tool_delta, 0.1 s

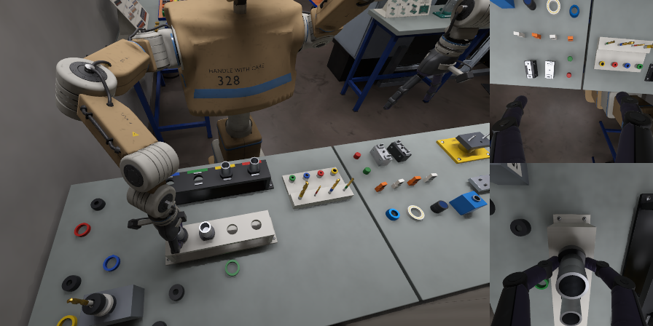R -172 619 199, 1 100 0, -17 0 99, 31, tips 0 -24 145, 0 24 146. L 499 404 535, 0 100 0, -95 0 -31, 126, tips 0 75 146, 0 -74 147. Base. Camera 738, 2 81 59, 100 -2 0

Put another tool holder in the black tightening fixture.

R500500479500500500485t500527488i500461480 L500500500 B500500500
